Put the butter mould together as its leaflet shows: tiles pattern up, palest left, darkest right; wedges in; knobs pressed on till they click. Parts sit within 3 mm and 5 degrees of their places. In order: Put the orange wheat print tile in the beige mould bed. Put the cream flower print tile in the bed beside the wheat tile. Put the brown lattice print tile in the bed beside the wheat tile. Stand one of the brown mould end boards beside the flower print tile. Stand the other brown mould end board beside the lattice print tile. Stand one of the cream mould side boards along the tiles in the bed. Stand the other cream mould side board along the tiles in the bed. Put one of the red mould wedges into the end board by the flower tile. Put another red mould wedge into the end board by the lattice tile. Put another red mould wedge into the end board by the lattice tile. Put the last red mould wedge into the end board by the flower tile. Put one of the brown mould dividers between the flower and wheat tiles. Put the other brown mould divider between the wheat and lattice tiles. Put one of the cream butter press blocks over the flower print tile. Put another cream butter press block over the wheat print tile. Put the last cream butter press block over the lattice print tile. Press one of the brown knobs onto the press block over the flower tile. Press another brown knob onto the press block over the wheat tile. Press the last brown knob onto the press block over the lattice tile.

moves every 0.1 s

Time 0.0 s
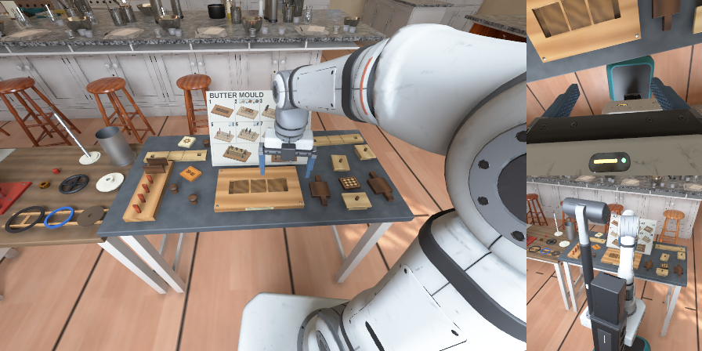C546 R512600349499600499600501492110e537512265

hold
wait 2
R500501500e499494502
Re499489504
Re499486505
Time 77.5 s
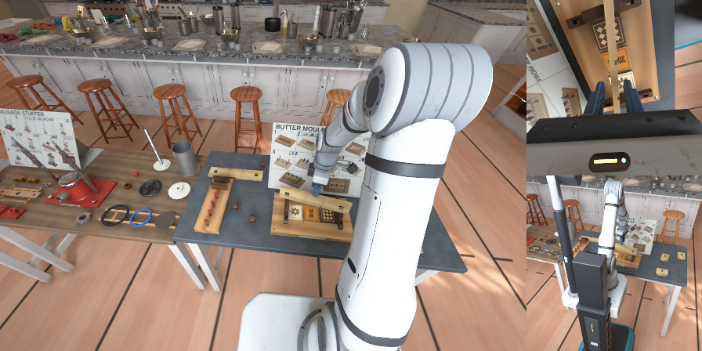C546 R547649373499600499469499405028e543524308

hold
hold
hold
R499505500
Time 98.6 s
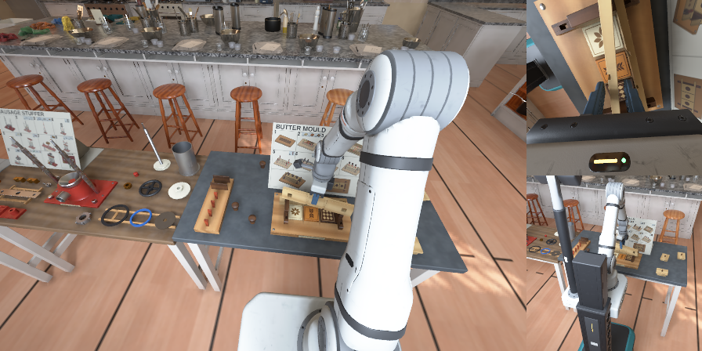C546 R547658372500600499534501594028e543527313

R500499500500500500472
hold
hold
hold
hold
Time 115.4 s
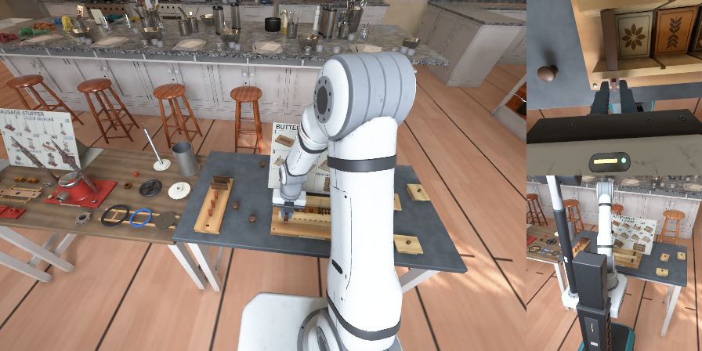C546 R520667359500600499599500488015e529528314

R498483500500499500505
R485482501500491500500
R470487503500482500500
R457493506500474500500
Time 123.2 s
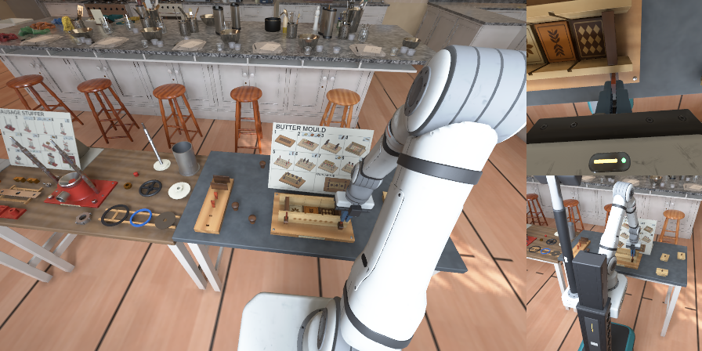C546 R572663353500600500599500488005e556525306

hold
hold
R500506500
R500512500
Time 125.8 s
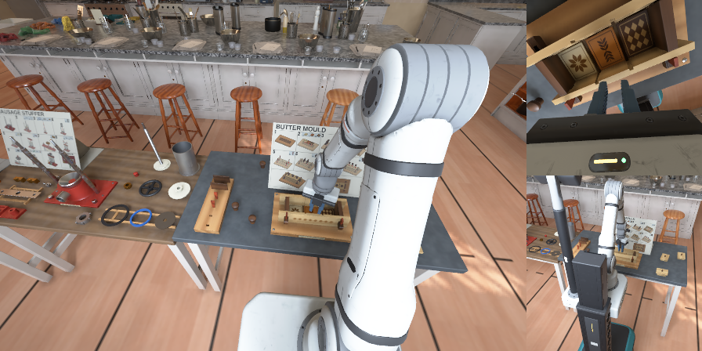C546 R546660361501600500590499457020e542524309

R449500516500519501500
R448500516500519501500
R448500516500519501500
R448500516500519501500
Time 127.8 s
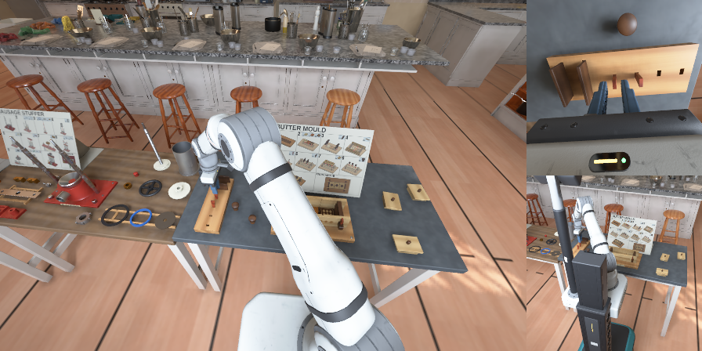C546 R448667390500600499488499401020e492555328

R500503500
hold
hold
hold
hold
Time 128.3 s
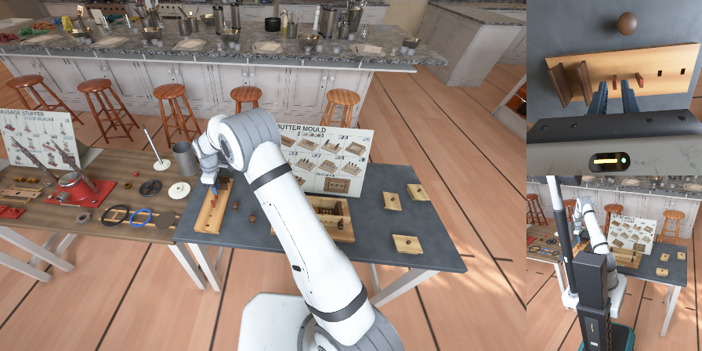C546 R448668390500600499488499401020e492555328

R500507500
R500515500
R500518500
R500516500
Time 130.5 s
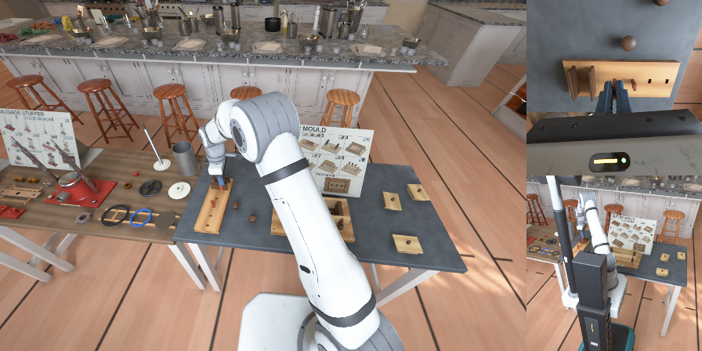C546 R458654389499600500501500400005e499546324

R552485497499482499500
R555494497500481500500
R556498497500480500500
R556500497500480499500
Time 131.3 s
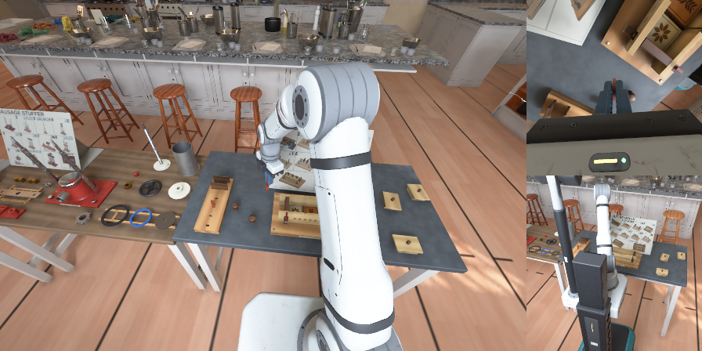C546 R503652388500600500553500415005e523532319

R555499498500480500500
R556500497500480499500
R556500497500480499500
R556499497500480499500
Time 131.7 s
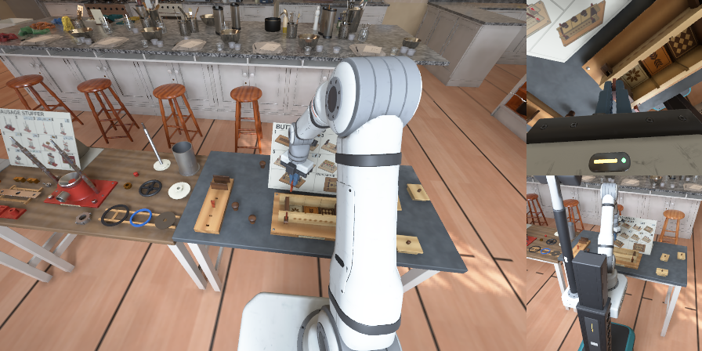C546 R530651387499600500578501438005e534530318

R557500497499480499500
R556500497499480500500
R555500498500480500500
R555501497500480499500
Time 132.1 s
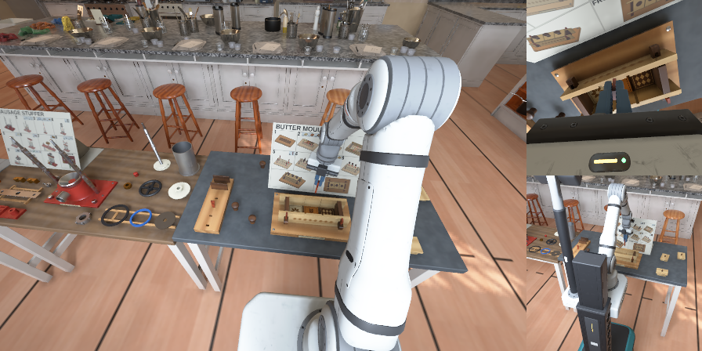C546 R551651386499600500592501460005e545530317

R554504497500481499500
R549510498500483500500
R541516498500486500500
R525518499500491499500
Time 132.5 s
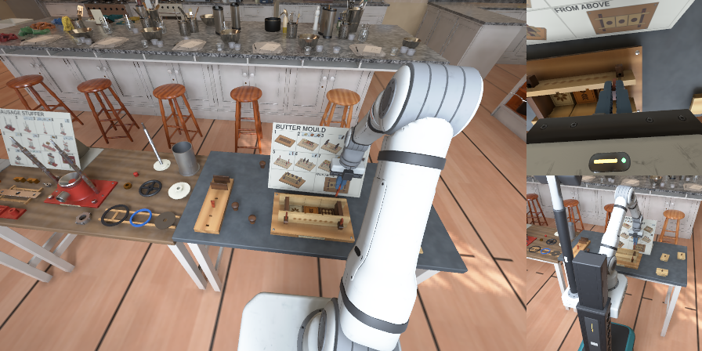C546 R572656385499600500599501484005e555533319

R510516499500496499500
R502509500
hold
hold
hold
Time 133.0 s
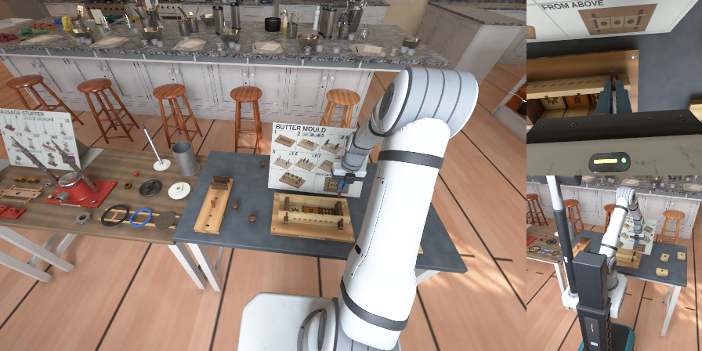C546 R575660385500600500599500488005e557535322

R499502498
R499505497
R499505498
R500503499
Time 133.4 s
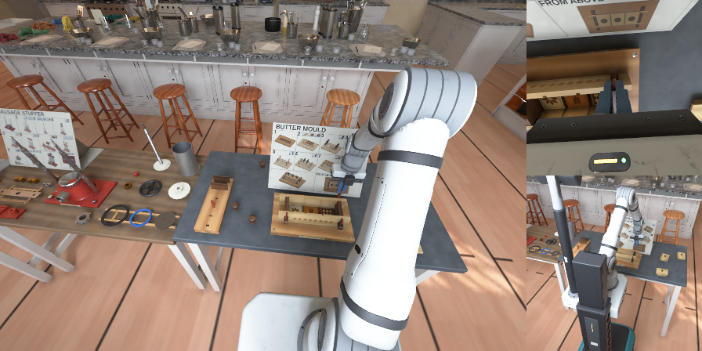C546 R575661384500600500599500488005e557535322

R500503500
R500503500
R500503500
R500503500
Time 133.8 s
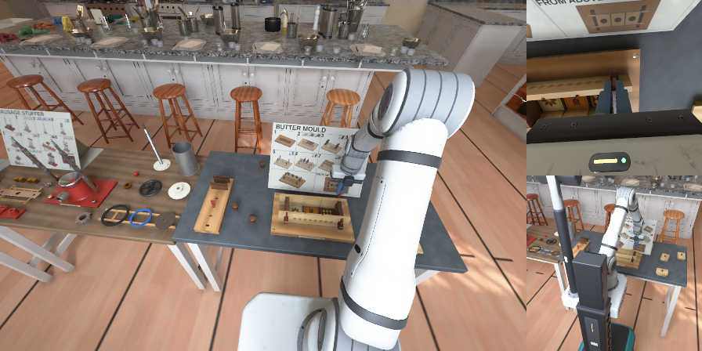C546 R575663384500600500599500488005e557536323

hold
hold
hold
R500505499
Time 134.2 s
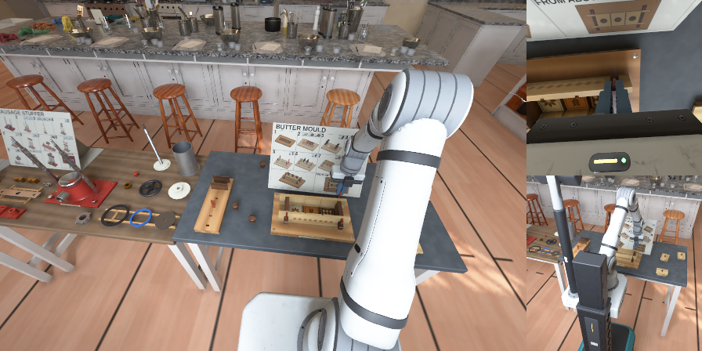C546 R575663384500600500599500488005e558536323

R500512499
R500514499
R500511499
R500508499
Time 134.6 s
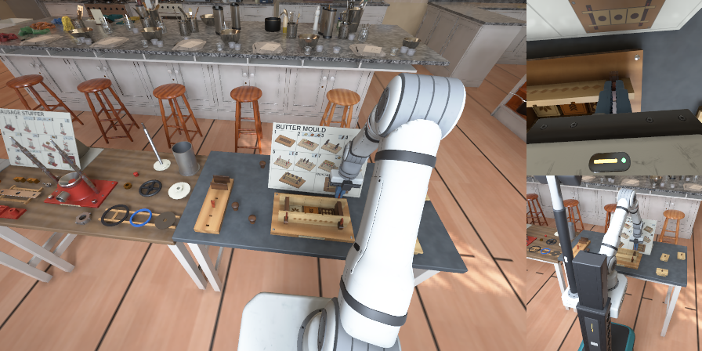C546 R575669384500600500599500488005e558539325

R500507499
hold
hold
hold
R500500500500499500510
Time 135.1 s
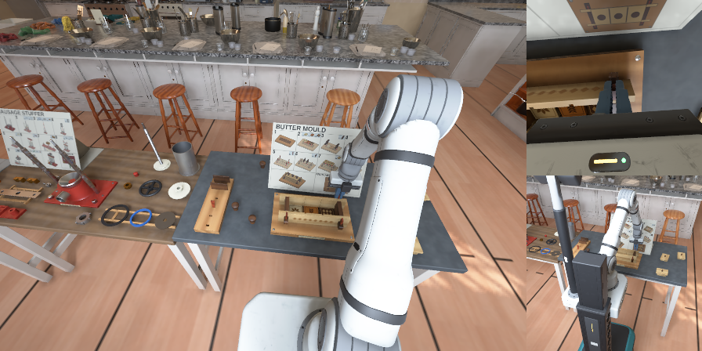C546 R575670383500600500599500488005e559539326

hold
hold
hold
hold
hold
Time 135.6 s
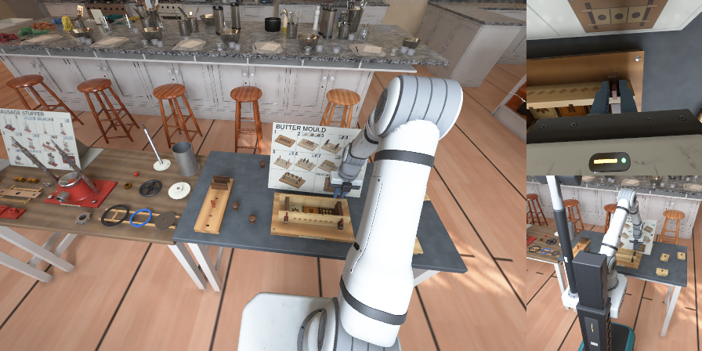C546 R575670383500600500599500489015e559539326

R500491500
R498483500500501500505
R488479499500505500500
R475481499500509500500
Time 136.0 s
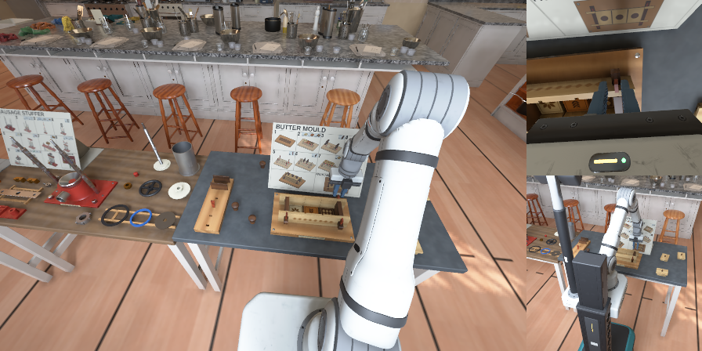C546 R573665383499600500599500485020e557536323

R461486499500513500500
R452492499500517500500
R448497498500518500500
R448500498500518500500
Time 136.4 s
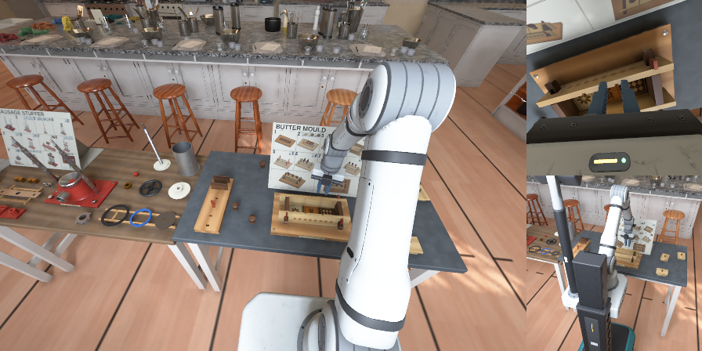C546 R557661383500600500594500466020e547532321

R448500498500518501500
R447500498500519501500
R446499499501519500500
R446500499500519500500
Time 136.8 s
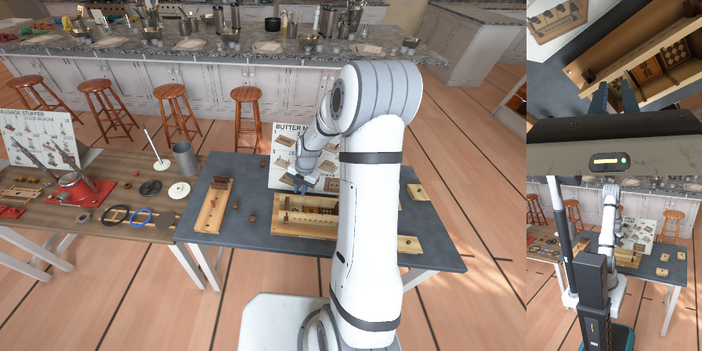C546 R531661382500600500579500439020e535532320

R447500498500519501500
R448500498500519501500
R448499498500519501500
R448500498500518501500
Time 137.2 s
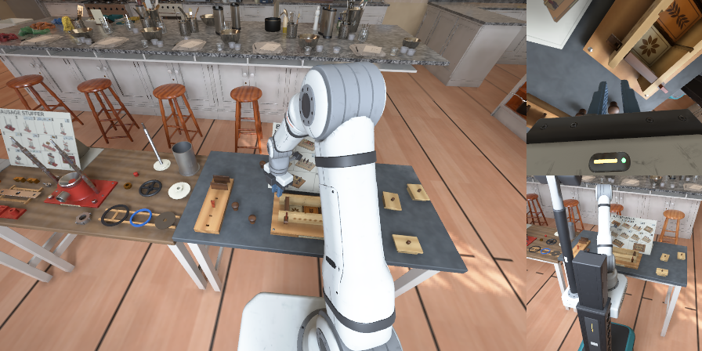C546 R508661381500600500559500419020e524533320

R447500499500518501500
R447500498500519500500
R446500498500519500500
R447500499500519501500
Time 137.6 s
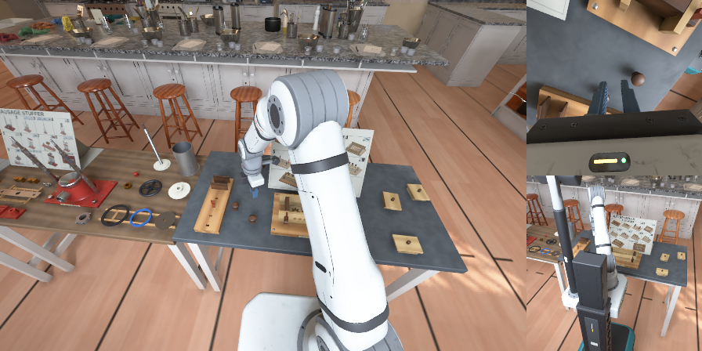C546 R485661380501600500535499406020e512536320

R448500499500519501500
R448500499500519501500
R447501498500518500500
R448503498501518500500
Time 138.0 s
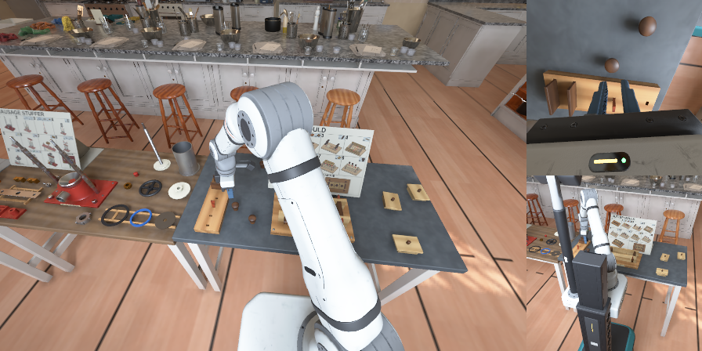C546 R463661379500600499508499400020e501541320

R454508498501516501500
R464513499500513501500
R479515500500508501500
R491515500
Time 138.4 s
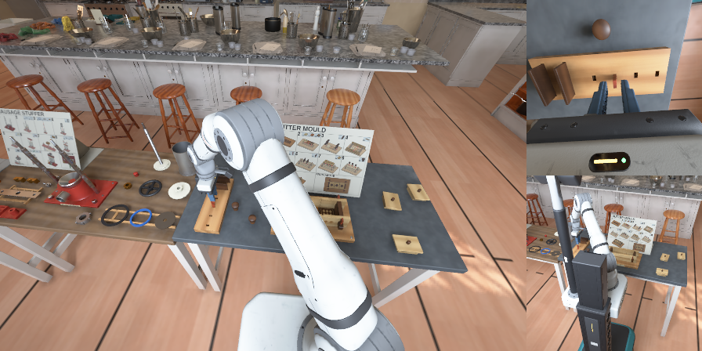C546 R447666378500600499489499401020e492548322

R499508500
R501503500500500500500
hold
R500500500
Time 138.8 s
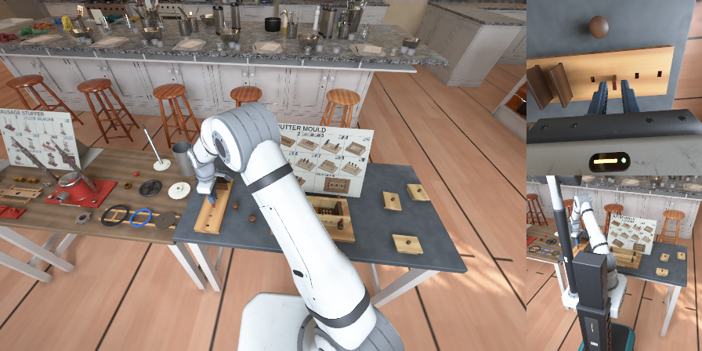C546 R447668379500600499488499401020e491550322

R500500500
R500507500
R500515500
R500518500
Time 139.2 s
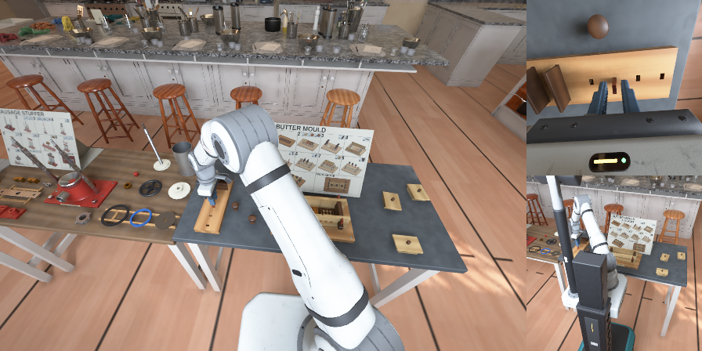C546 R447672379500600499488499401020e490551323

R500515500
R500509499
hold
R500500500
R500500500500500500480
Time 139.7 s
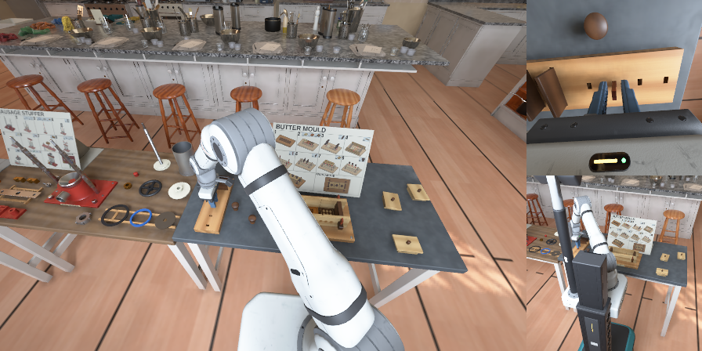C546 R447676379500600500488500401020e489554325

hold
hold
hold
hold
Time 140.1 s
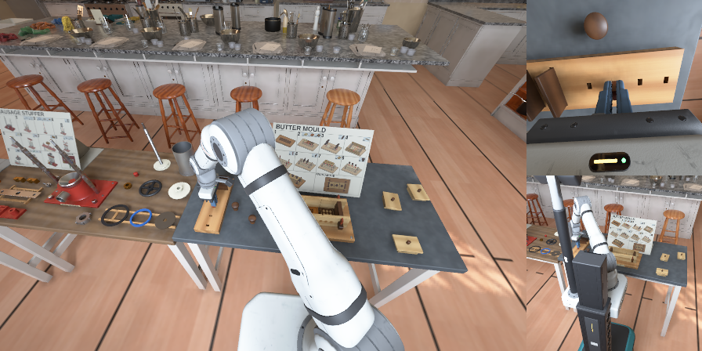C546 R447676379500600500488500401006e489554325

hold
hold
hold
R500491500
R501482500
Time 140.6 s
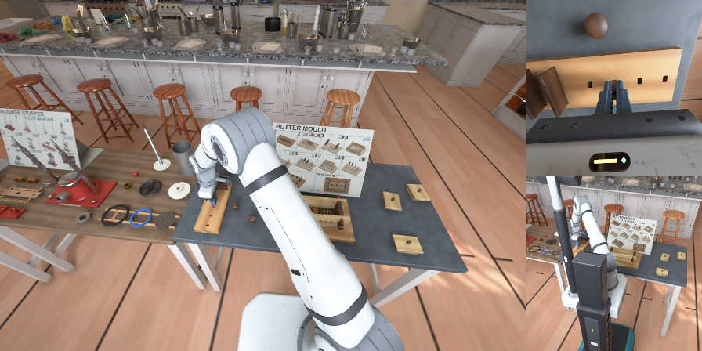C546 R447675378500600499488499401005e490553324

R501473500
R503467500500498500500
R510460502500494500500
R520458502499489500500
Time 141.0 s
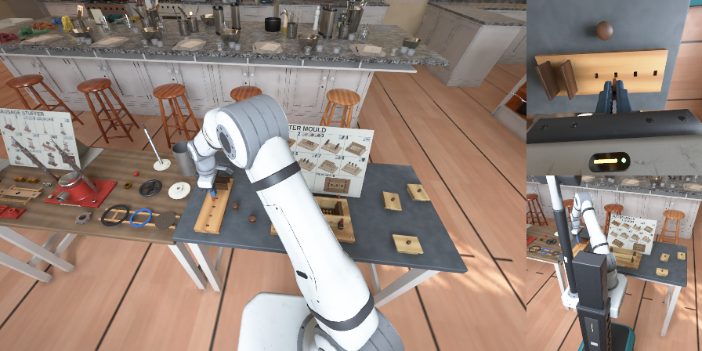C546 R450658379500600500494500400005e494545320

R533469504499481500500
R543483506500475499500
R549493507500472499500
R551497507500470500500
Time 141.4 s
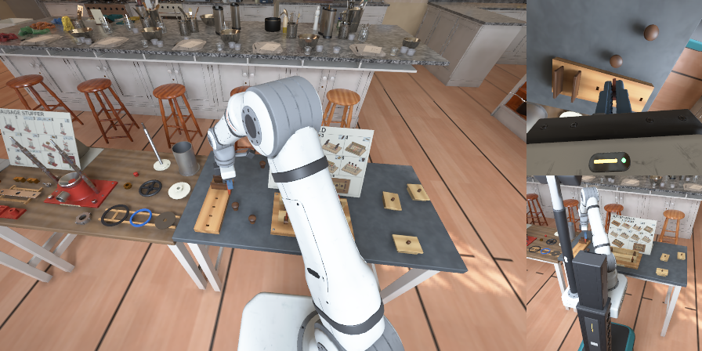C546 R468651382500600499531500405005e505537318

R551500507500469500500
R551500507500470499500
R551500507500470499500
R550499507500470499500
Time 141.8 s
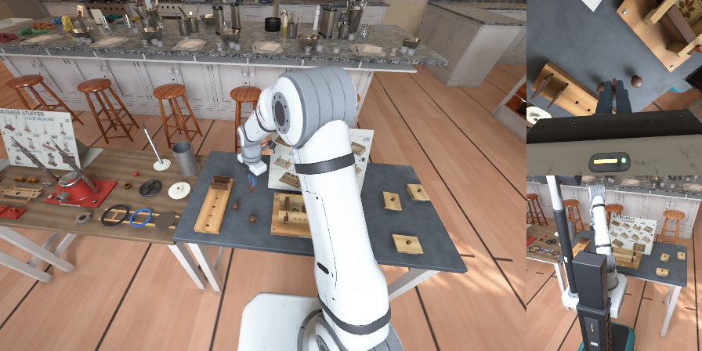C546 R490651385499600500569500428005e515534318

R551500507500469499500
R551500507500469500500
R551501507500470500500
R548503507500472499500
